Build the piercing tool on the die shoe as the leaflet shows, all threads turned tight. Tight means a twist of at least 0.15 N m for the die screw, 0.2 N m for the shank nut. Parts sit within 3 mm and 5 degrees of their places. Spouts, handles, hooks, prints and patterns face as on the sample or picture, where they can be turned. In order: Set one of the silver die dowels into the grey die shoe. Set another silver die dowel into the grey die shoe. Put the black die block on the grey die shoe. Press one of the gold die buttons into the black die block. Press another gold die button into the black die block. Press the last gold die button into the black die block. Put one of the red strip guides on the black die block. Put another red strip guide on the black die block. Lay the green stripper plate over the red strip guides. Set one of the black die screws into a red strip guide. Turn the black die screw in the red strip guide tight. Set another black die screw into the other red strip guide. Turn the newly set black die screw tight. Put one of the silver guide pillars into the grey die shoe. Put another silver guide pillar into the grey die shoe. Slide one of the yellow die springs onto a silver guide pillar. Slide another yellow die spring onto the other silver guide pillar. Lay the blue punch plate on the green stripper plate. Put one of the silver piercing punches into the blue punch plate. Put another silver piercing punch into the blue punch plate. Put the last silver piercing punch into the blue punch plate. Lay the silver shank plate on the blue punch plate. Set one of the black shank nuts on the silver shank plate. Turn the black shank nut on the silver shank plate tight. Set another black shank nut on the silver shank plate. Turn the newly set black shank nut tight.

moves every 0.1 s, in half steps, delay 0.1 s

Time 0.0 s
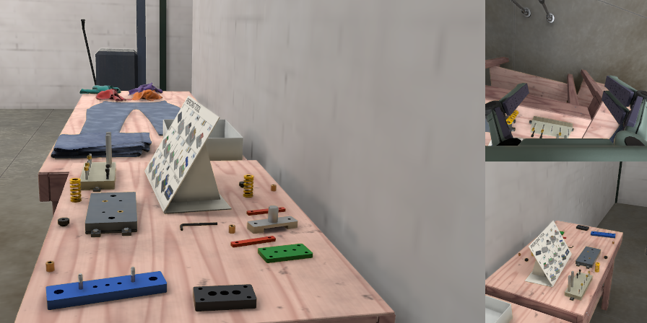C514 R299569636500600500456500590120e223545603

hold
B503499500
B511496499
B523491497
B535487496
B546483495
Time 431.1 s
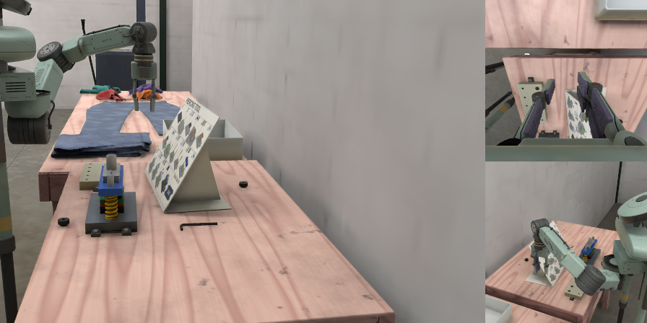C514 R417571713500600500598500520040e334536737

hold
hold
hold
hold
hold
R498490489
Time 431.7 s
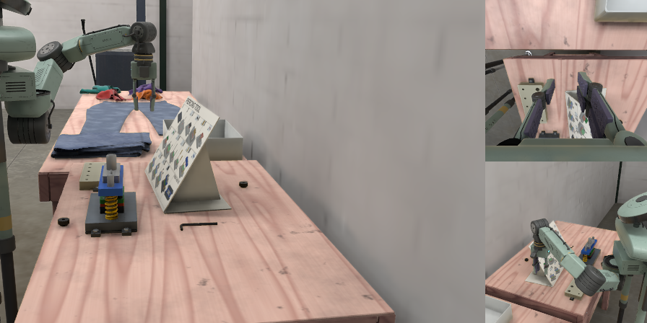C514 R417571714500600500598500520040e334536739

R496482475e513504502
R492482453e523510506
R492492433
R487498412
R484500395e537494497
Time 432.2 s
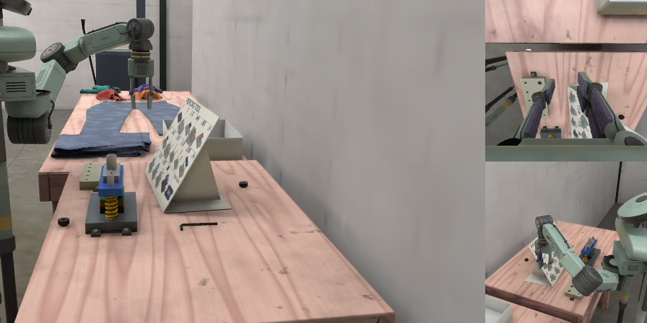C514 R415568705500600500598500520040e337537739

R483500390e548498498
R484500388e564502496
R484500388e575504492
R482500387e584502486
R483500390e589500478
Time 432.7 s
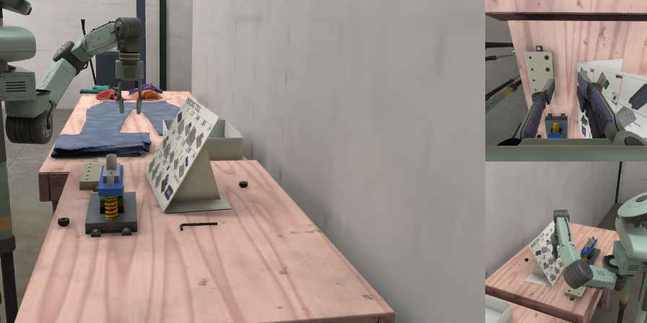C514 R411568677500600501598500520040e350535737

R483500390e595498470
R484500388e608506462
R484500388e608502449
R482500387e611504437
R484500388e608502425
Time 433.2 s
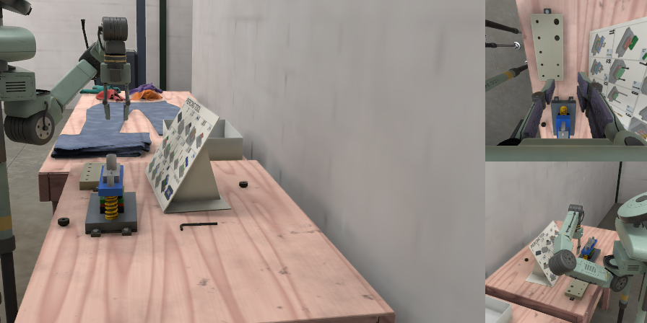C514 R406568648500600501598500520040e376535728

R484500388e603502414
R482500387e601508403
R483502390e590508395
R484506388e582512389
R485518391e562506392
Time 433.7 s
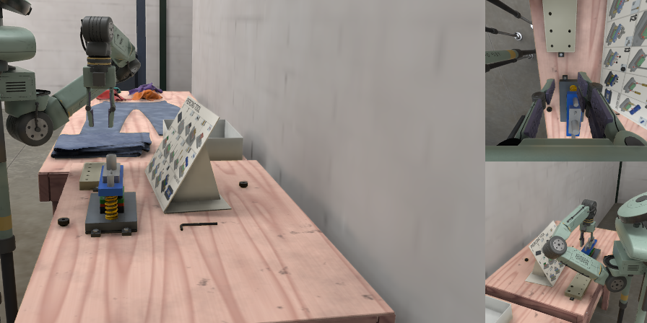C514 R402568619500600501598500520040e402536704

R483532392e557516393
R484548395e548518399
R486560399e537520406
R488568406498498499500e537536406
R488570410e533542408
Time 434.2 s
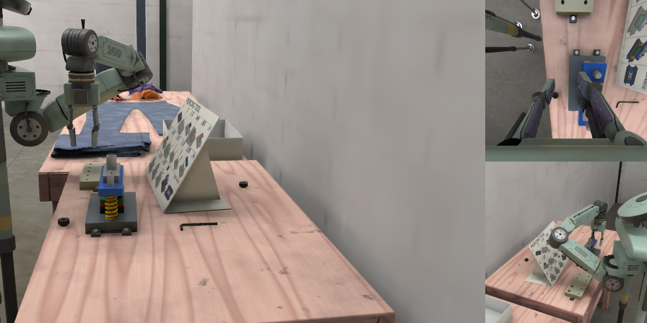C514 R397578592500600501598500520040e415539677

R486572409e523534413
R488572410e512524418
R489578416e507526424
R492582425e507530431
R496578448e506532453
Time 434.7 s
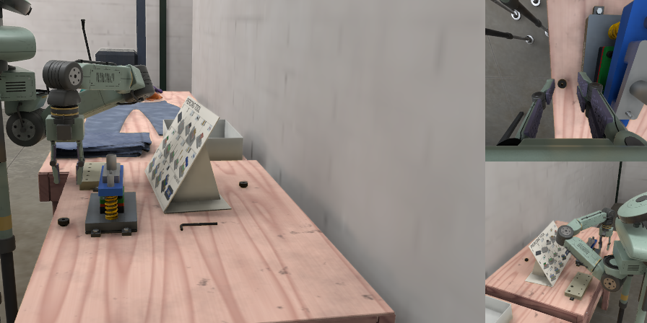C514 R393596569500600501598500521040e420547653

R498566469e507528473
R499548487
R502526497
R502514501
hold
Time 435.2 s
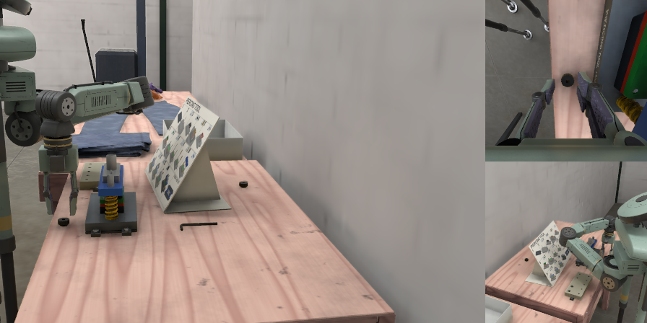C514 R392611561500600500598500521040e422553646

R500502500
hold
R500502500
hold
hold
hold
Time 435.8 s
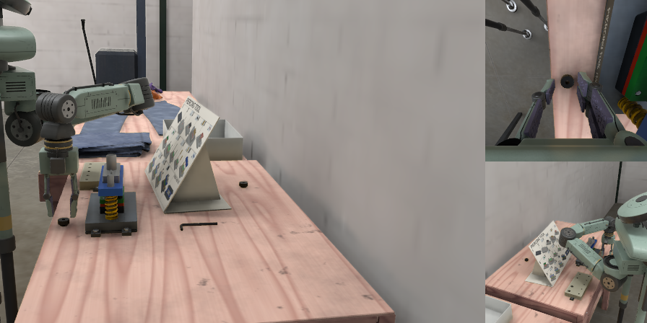C514 R392612561500600500598500521040e422554646

R504508498
R505516496
R504522498
R501518498
R500512500
hold
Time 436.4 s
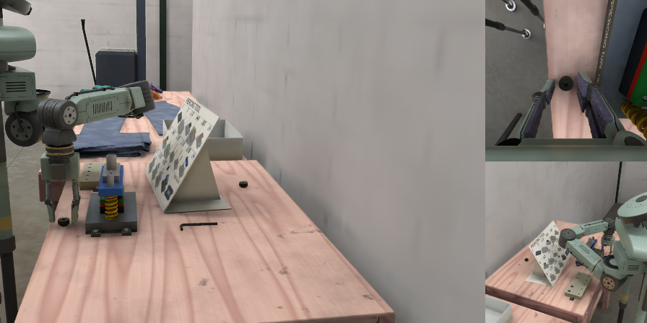C514 R393615560500600500598500521040e423556646

hold
R500500500500500500483
hold
hold
hold
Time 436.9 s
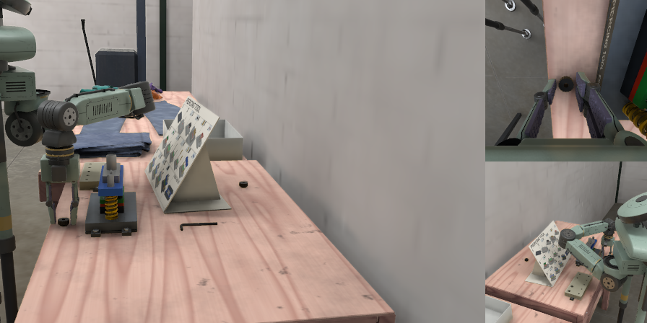C514 R393616560500600500598500521031e423556645

hold
R500500500500500500495
R500498500
R500490500
R500476500
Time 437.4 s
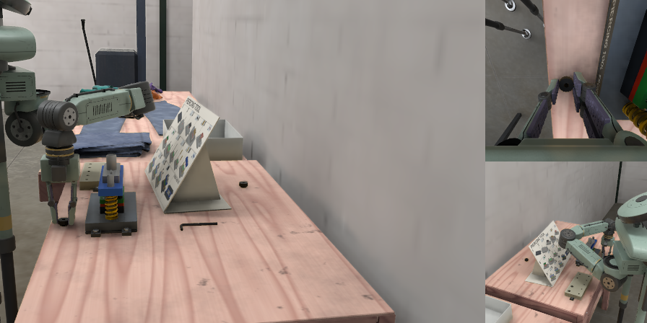C514 R393616560500600500598500521025e423556645

R500454500e492474501
R500436500e489466502
R500424500e487464501
R503418500e486466500
R509416501e484464501
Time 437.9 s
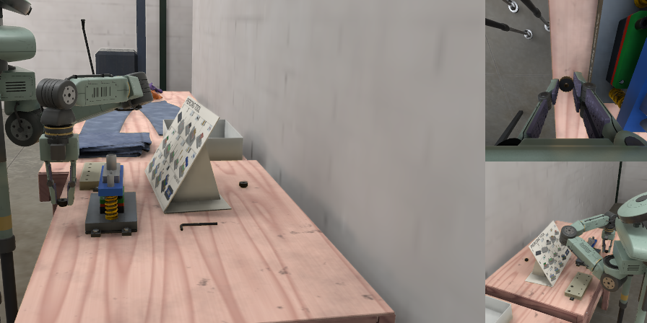C514 R393601560500600500598500521025e421550646

R518418506500498500500e487466505
R539416511500492500500e488468514
R560418513500488500500e488472516
R576426517500486500500e490476517
R585432522500484500500e492478519
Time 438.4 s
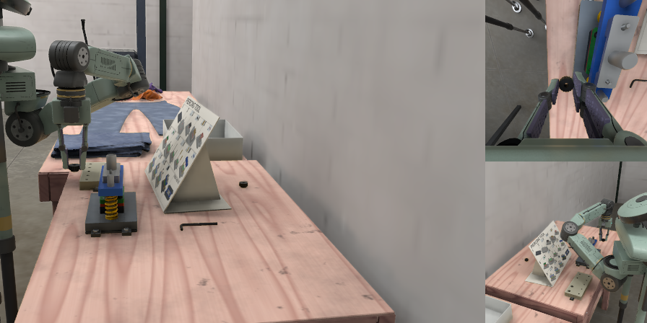C514 R403580562500600500596500526025e417542648

R579450520501486498500e495486514
R569468517501488498500e496492509
R548492512501492498500
R527512507500494500500
R513530502
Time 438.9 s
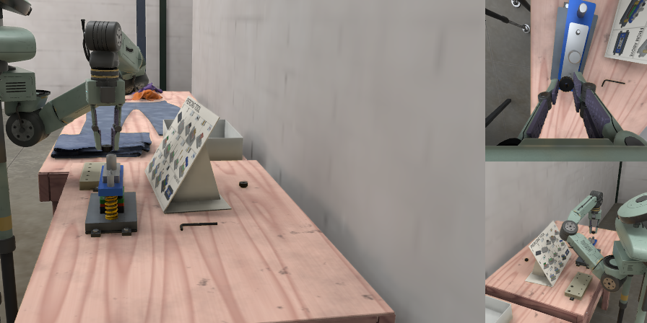C514 R420571567500600500593500536025e416539652

R504542501
R500536500
R500524500
R500510500
R500506500
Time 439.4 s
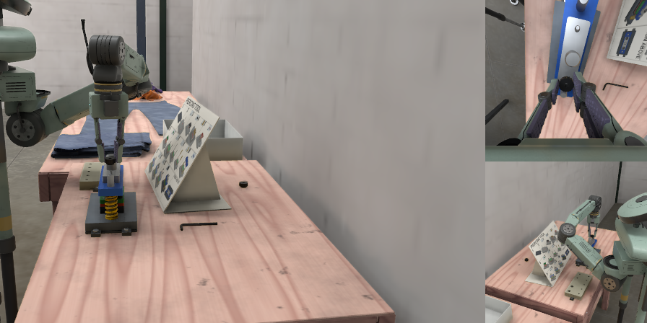C514 R421579567500600500593500537025e419543653

hold
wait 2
R501502498
R502506497
R501510496
R500510497
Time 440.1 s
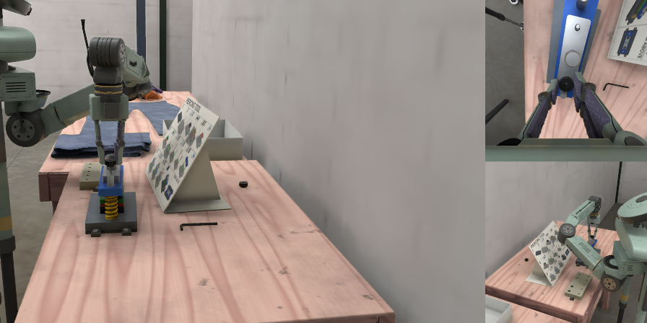C514 R421580567500600500593500537025e419544653

R500510500e500498503
R502510501
R500510500
R500512500
R500512500
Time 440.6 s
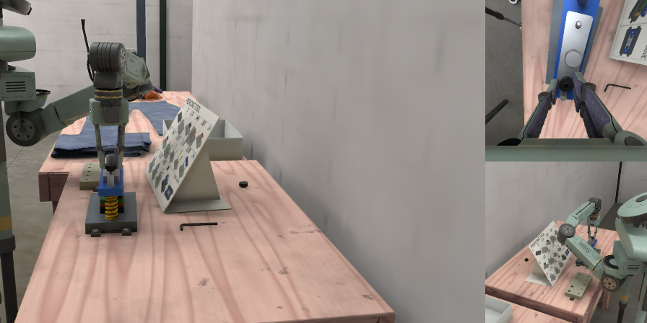C514 R421582566500600500593500537025e419544654

R500510500
R500500500
hold
hold
hold
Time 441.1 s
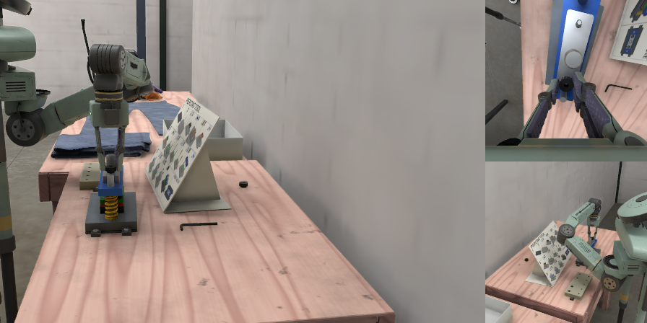C514 R421583566500600500593500537025e420545654

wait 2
R500500500500512500500
R500500500500530500500
R500500500500560500500
R500500500500588500500e508520496
R500500500500602500500
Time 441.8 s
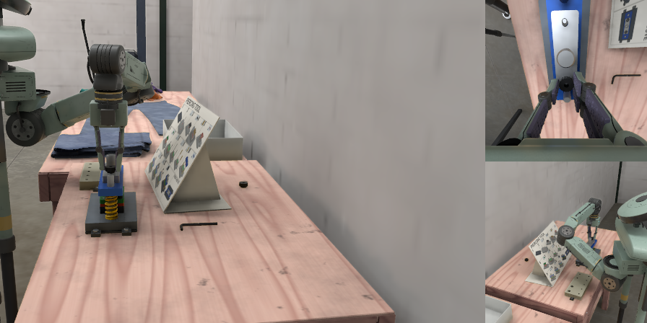C514 R421583566500600500600500508025e420547653

R500500500500604500500
R500500500500604500500e507524493
R500500500500604500500e499498502
R500500500500604500500e498494503
R500500500500606500500
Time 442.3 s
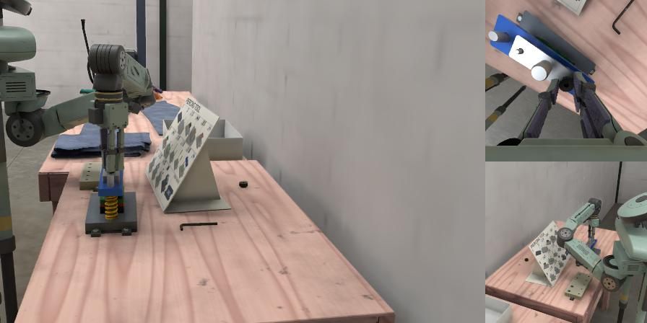C514 R421583566500600500566500425025e422552652

R500500500500606500500e500498500
R500500500500604500500e498492503
R500500500500604500500e500498500
R500500500500604500500e499496502
R500500500499606502500e500500500
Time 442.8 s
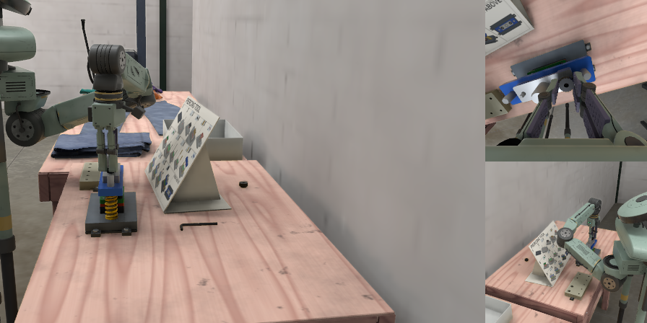C514 R421583566500600500478500402025e422552652

R498500499500606500500e501504498
R498500499500606500500e499496502
R500500500500602500500e500500500
R500500500500590500500
R500500500500574500500e505516493
